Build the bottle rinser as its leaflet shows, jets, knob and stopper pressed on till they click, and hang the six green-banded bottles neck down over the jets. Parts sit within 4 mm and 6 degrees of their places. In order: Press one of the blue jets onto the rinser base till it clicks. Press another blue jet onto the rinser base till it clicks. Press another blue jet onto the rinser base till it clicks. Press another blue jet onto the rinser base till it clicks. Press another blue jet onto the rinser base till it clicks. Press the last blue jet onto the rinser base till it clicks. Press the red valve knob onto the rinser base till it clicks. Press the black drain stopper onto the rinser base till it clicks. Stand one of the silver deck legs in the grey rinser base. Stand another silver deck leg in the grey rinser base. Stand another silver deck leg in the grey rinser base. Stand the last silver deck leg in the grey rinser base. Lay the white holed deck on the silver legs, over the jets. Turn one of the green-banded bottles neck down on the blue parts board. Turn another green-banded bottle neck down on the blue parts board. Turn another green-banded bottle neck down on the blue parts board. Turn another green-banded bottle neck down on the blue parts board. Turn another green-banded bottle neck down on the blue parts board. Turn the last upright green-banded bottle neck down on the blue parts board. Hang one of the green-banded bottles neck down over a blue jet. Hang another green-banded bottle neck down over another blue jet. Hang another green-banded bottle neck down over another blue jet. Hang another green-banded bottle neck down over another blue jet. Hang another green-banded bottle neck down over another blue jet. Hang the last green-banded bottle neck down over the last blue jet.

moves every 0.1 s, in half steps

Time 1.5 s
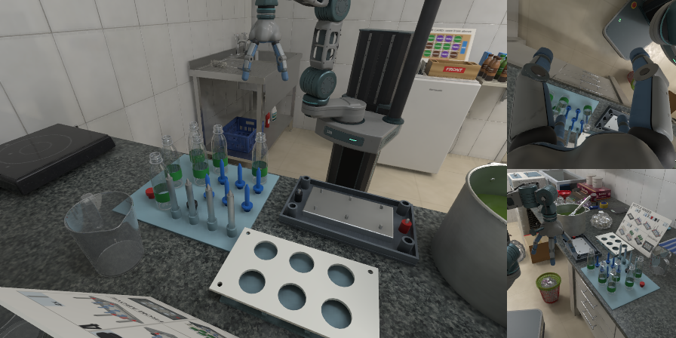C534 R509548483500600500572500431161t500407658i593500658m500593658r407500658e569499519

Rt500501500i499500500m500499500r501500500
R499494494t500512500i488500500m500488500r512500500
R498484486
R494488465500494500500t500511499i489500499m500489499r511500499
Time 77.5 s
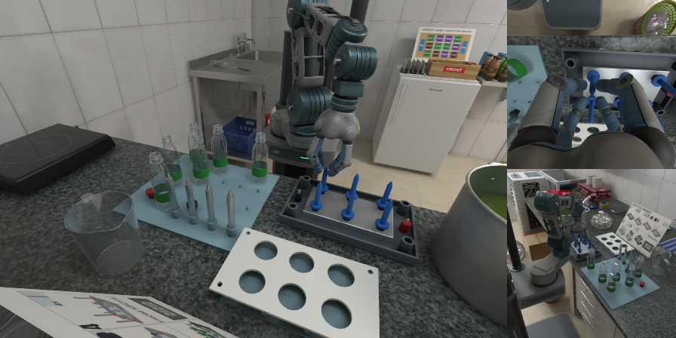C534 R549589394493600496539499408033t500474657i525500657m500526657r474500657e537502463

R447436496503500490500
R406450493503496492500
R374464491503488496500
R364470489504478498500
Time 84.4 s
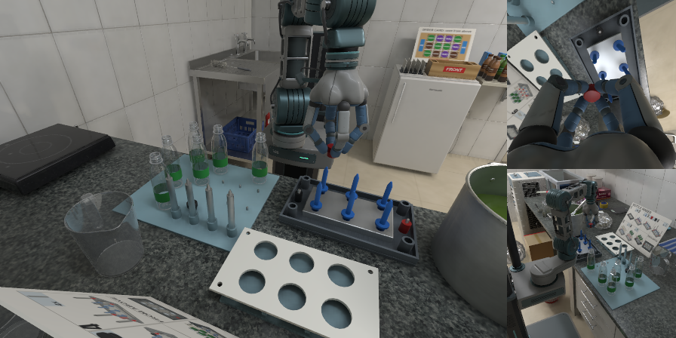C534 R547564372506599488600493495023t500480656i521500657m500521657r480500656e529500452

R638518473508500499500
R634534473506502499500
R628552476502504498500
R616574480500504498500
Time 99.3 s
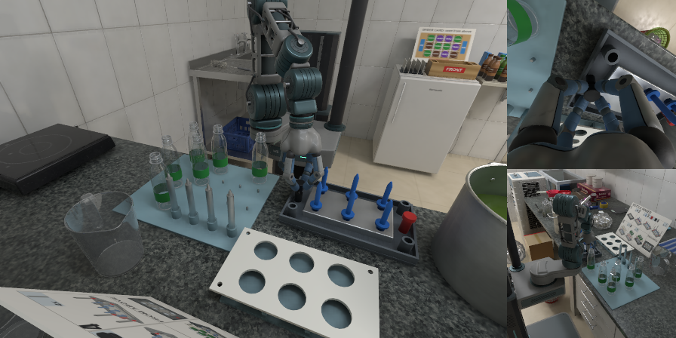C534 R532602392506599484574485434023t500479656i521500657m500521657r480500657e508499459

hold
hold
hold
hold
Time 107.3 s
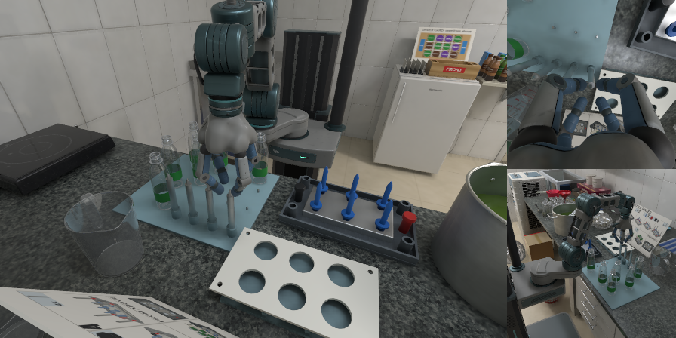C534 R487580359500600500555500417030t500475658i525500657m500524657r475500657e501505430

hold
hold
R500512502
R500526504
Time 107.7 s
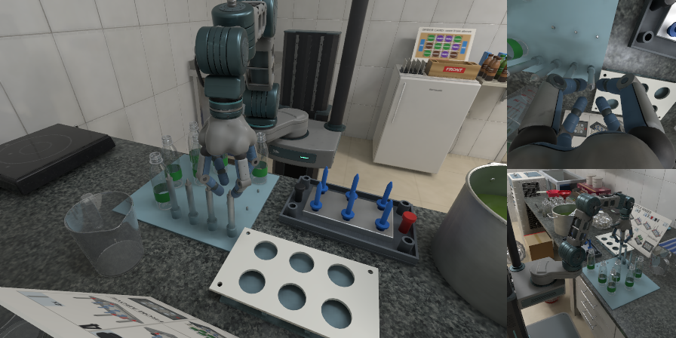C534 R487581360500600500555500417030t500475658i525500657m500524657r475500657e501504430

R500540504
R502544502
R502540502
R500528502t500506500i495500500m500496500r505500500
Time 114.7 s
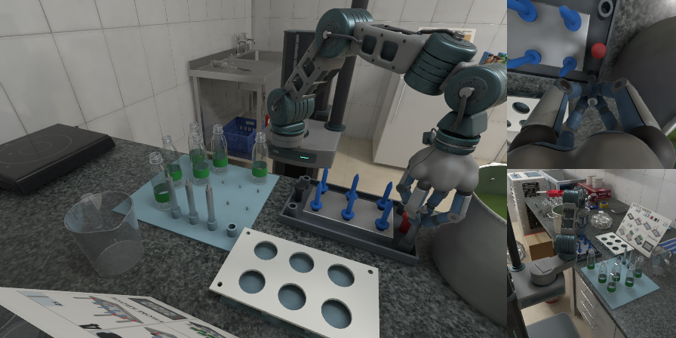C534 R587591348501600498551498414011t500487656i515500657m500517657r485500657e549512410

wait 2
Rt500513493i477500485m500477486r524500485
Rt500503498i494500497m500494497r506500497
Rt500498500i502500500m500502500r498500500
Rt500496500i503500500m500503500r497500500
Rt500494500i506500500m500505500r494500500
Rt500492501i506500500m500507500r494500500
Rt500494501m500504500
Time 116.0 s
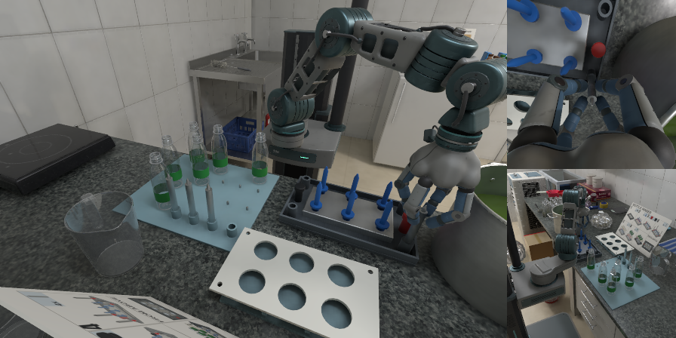C534 R587588348501600498551498414026t500478657i522500657m500523658r477500657e549512410

R494442503m500502500
R478432505
R435446510502502500500
R393468513502506502500
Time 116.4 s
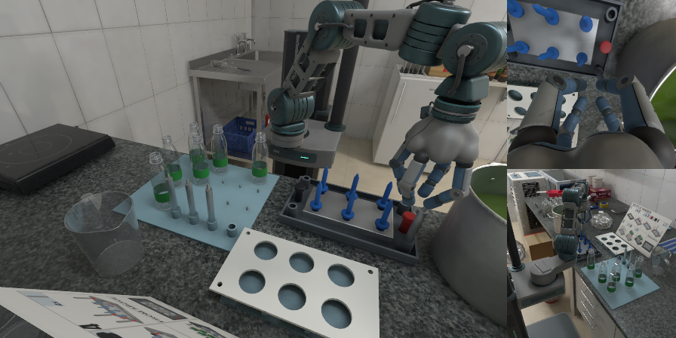C534 R578577349501600498550498414030t500476657i524500657m500524657r476500657e545509413

R371484518502508502500
R369490520502510502500
R367494520502512502500
R366496521502512502500
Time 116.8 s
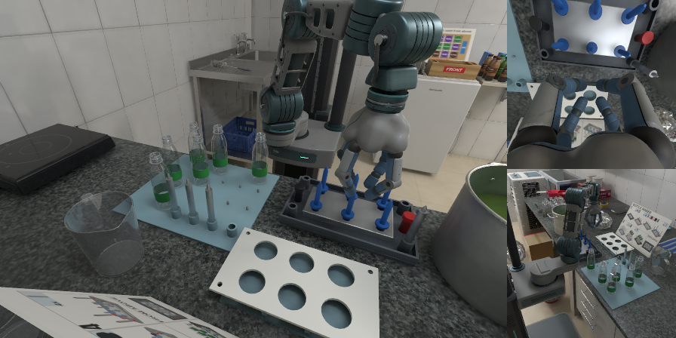C534 R550575353500600499544499410030t500476657i524500657m500524658r476500657e530504421

R366496521502512502500
R366494521502514502500
R365494519502514500500
R366496521500512500500
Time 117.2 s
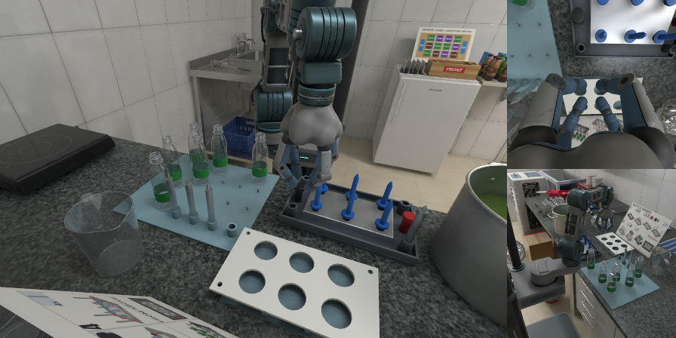C534 R522574358500600500535500406030t500476657i524500657m500524658r476500657e517502429

R366496521500512500500
R367494520500512502500
R369494518500512502500
R373496518500510502500
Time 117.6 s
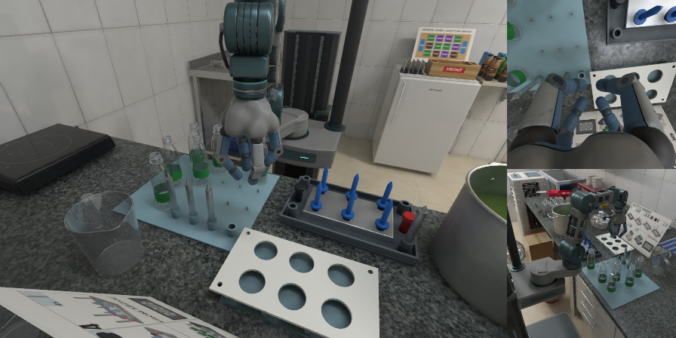C534 R494573362500600500527500404030t500476657i524500657m500524658r476500657e507502433

R381496517500508500500
R401502514500506500500
R429522511
R459536507e476508499
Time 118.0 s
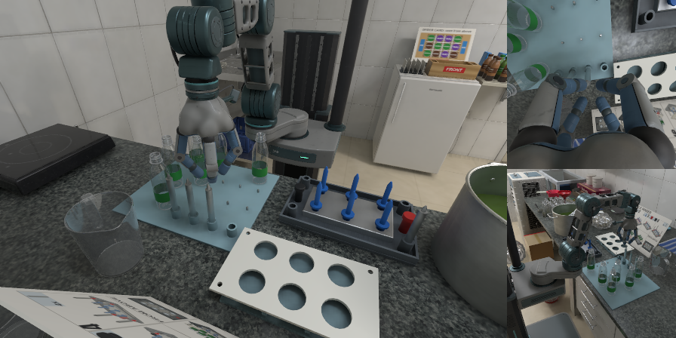C534 R476575365501600500524500403030t500476657i524500657m500524658r476500657e499503433

R480534502
R494524501
R502514500
R502506500
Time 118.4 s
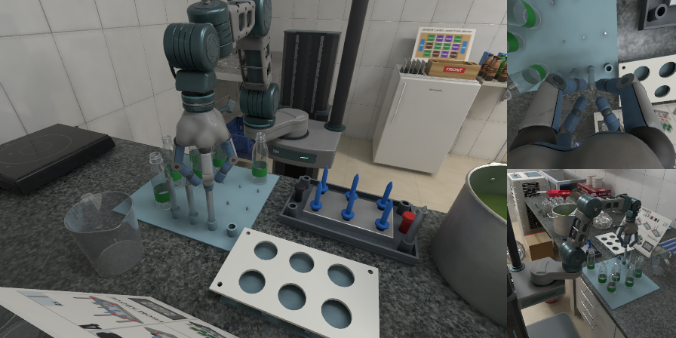C534 R474580365500600500524500403030t500476657i524500657m500524658r476500657e497504433

R500502500
hold
hold
hold
R500512500
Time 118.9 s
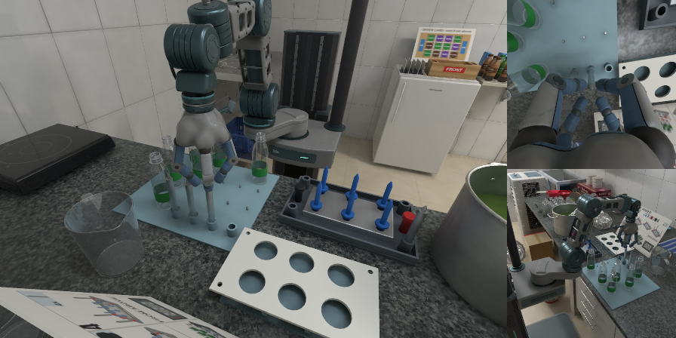C534 R474580365500600500524500403030t500476657i524500657m500524658r476500657e497504433

R500526500
R500540500
R500544498
R500540500
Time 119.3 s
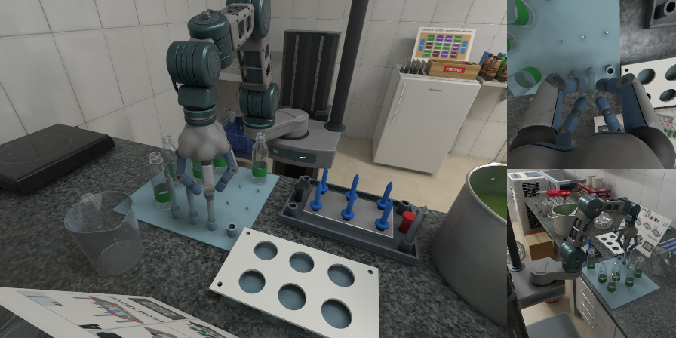C534 R474587365500600500524500403030t500476657i524500657m500524658r476500657e496505431

R500528500t500504500i496500500m500495500r504500500
R500514500
Rt500505500m500495500r504500500
Rt500505500i496500500m500495500r505500500
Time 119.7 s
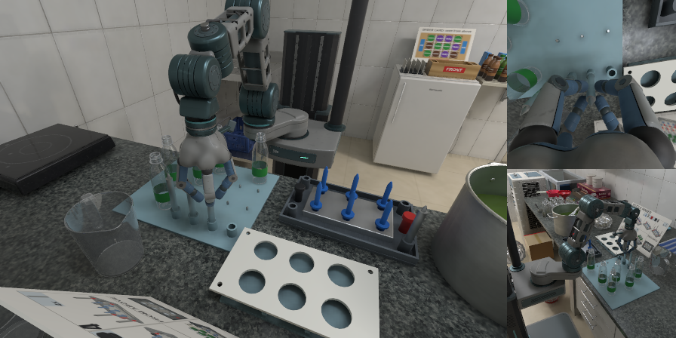C534 R474591365500600500524500403022t500480657i521500657m500520658r479500657e496505431

Rt500505500i496500500m500495500
Rt500505500i496500500m500495500r505500500
Rt500505500i496500500m500495500r505500500
Rt500499500i496500500m500499500r505500500
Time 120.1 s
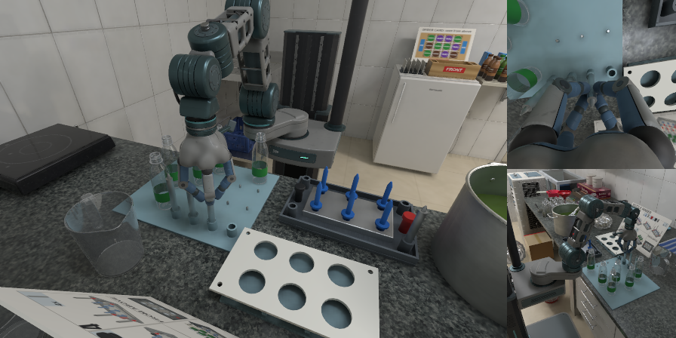C534 R474591365500600500524500403013t500484658i517500657m500516658r484500657e496505431

Rt500501500i499500500m500497499r501500500
Rt500510494i487500492m500484491r513500492
Rt500520489i474500483m500471482r526500483
Rt500525484i466500475m500464473r534500475
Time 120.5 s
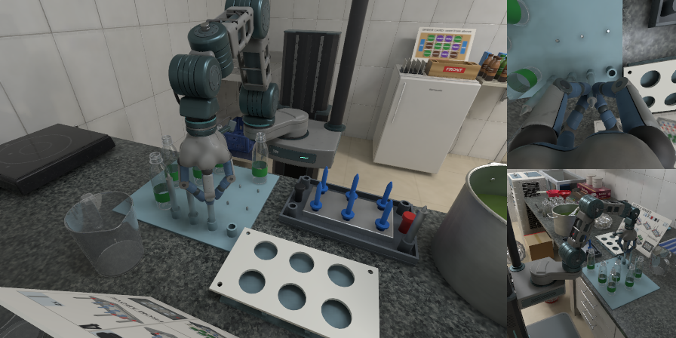C534 R474591365500600500524500403010t500486657i515500656m500514657r486500657e496505431

R500496502i467500477m500465474
R500484500t500523485i468500477
R502466502
R515444504
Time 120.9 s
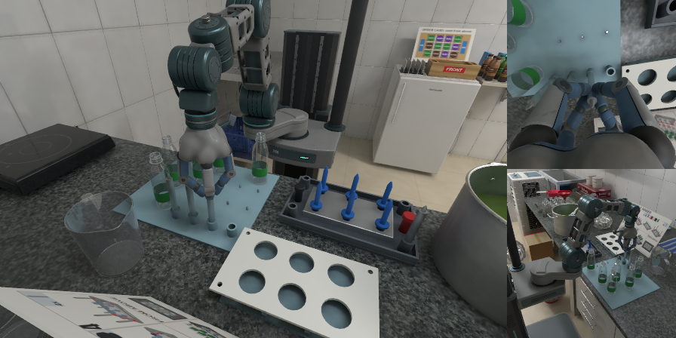C534 R475586365500600500524500403009t500486656i515500656m500514657r486500656e496505432

R531428510
R569432522
R603446532
R624454539
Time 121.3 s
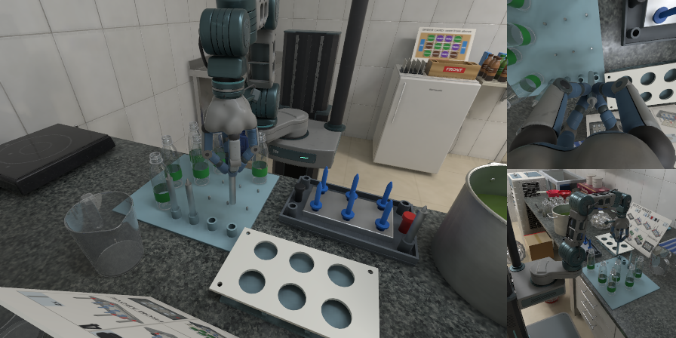C534 R491574370500600499524499403009t500486656i515500656m500514657r486500656e503501440

R630456540
R630456540
R630458542
R632460542
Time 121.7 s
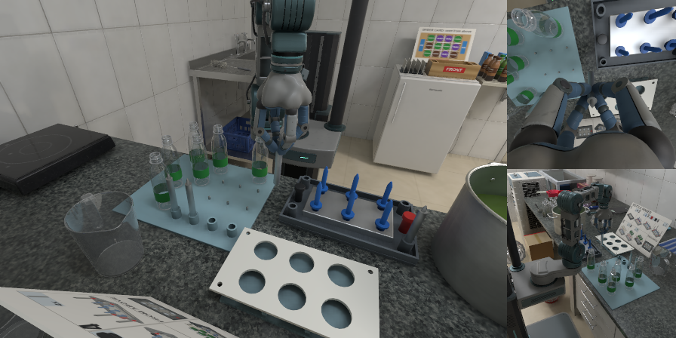C534 R518564378500600499524499403009t500486656i514500656m500514657r486500656e511499450

R634462540
R636468538502492500500
R635474536502480500500e519500492
R637482533502470500500
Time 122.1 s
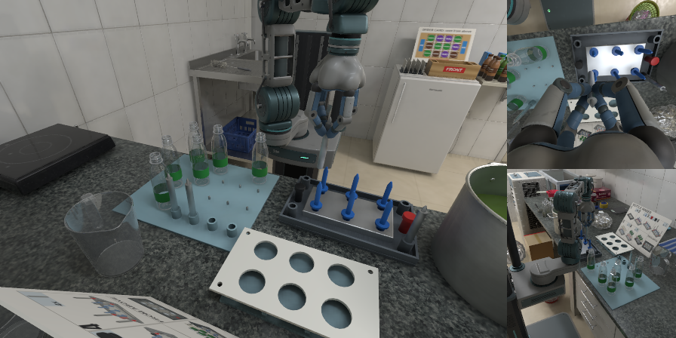C534 R546558386500600499532499405009t500486656i514500656m500514657r486500656e516499452

R639490531502464500500
R642500521502460500500
R642512509500460500500
R636526489500464498500
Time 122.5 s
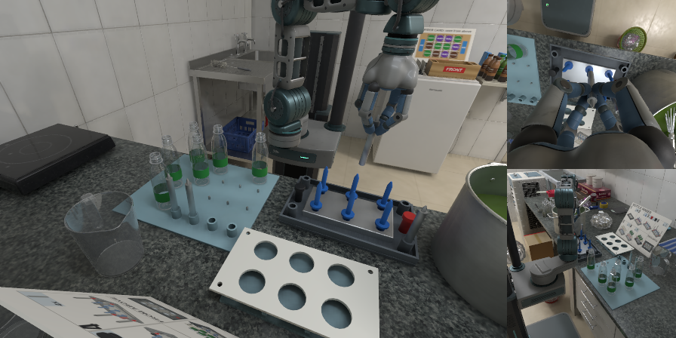C534 R575560390499600500557500418009t500486656i515500656m500514657r486500656e526499445

R630540472500468498500
R614548458500474498500
R595550452500478498500
R570552461500486498500
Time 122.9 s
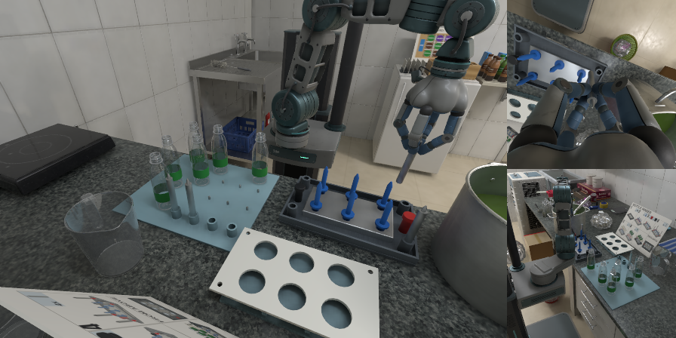C534 R597569382499600501571501429009t500486656i515500656m500514657r486500656e544501432

R547552472498492498500
R522544485
R505530493
R500518498t500522486m500465474
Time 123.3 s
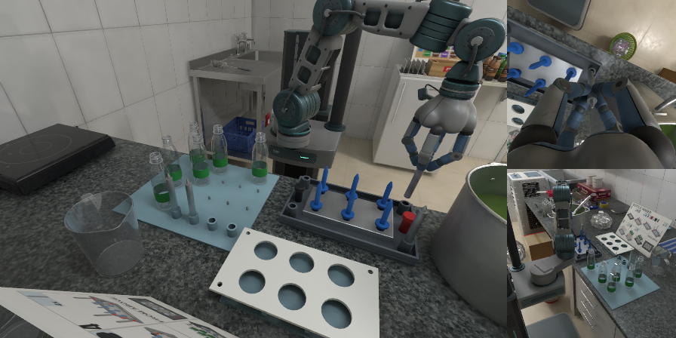C534 R602577379500600500572500431009t500486656i515500656m500514657r486500656e550503428

hold
R500502500
R498500500
hold
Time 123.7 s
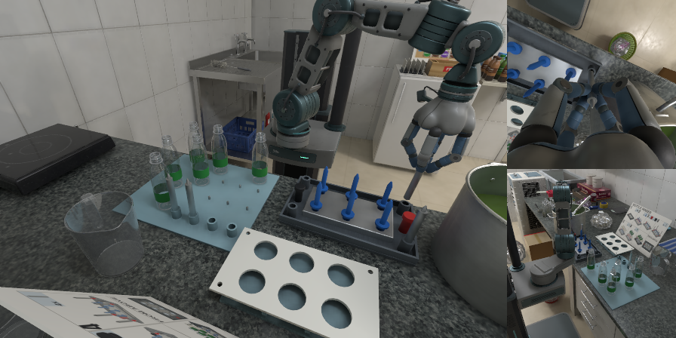C534 R602578379500600500572500431009t500486656i515500656m500514657r486500656e550503428

hold
hold
R498500500498500498500
R496504502496500497500
R497506504496500497500
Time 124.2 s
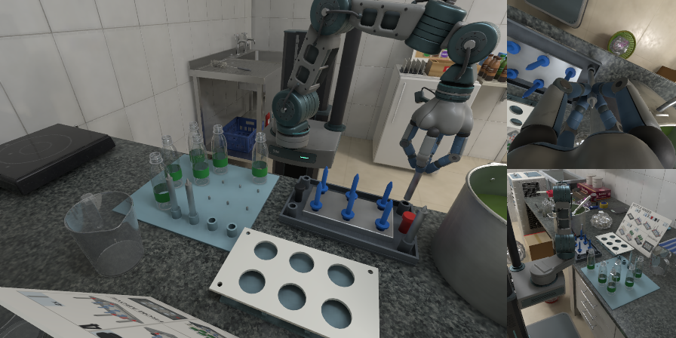C534 R601579379501600498572497431009t500486656i515500656m500514657r486500656e549502429

R498508502
R500508500
R500508500
R500508500
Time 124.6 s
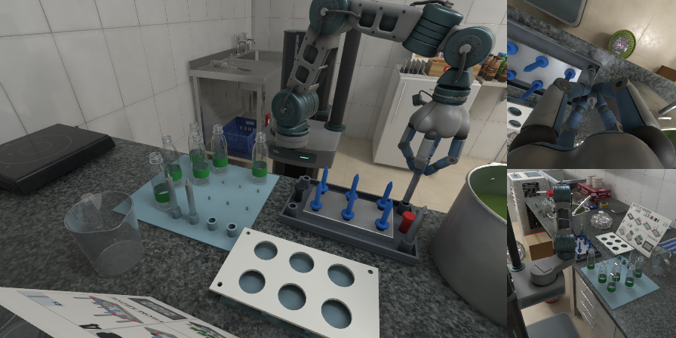C534 R601580379502600497572497431009t500486656i515500656m500514657r486500656e548502429

R500510500
R500512500
R498510500
R498510500
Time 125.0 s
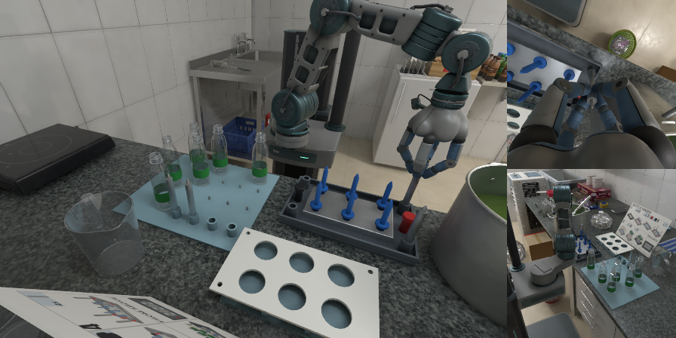C534 R601583379502600497572497431009t500486656i514500656m500514657r486500656e548502429

R500512500
R500512502
R500512502
R500510500
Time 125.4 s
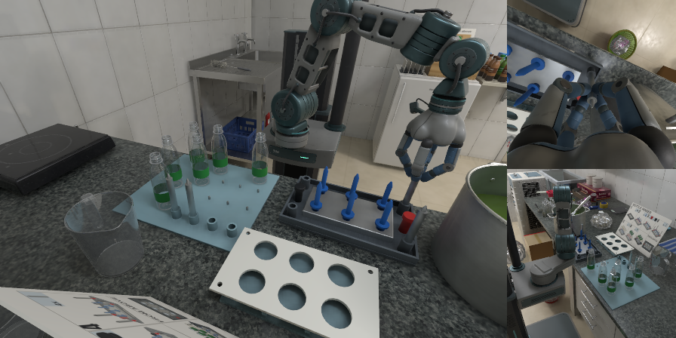C534 R602585379502600497572497431009t500486656i515500656m500514657r486500656e549503429

R500510500
R498510500
R498512500
R500512500
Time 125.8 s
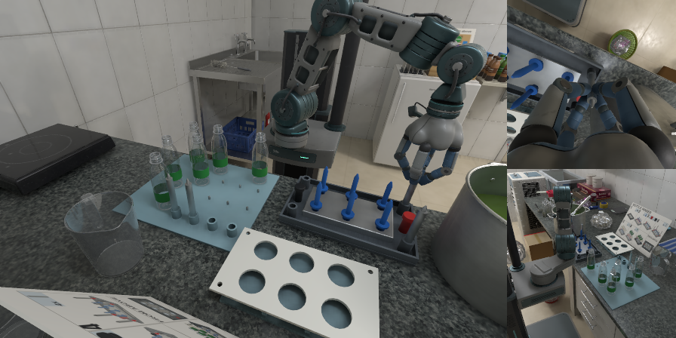C534 R601588379502600497572497431009t500486656i514500656m500514657r486500656e549503428

R500512500
R500510500
R498510500
R500512500
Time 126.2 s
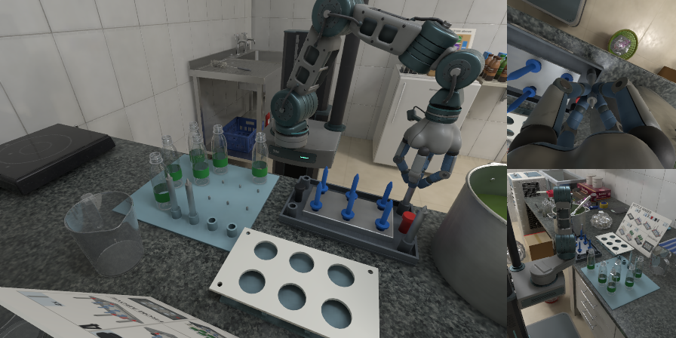C534 R601590379502600497572497431009t500486656i514500656m500514657r486500656e549503428

R500512500
R500500500
hold
R500500500
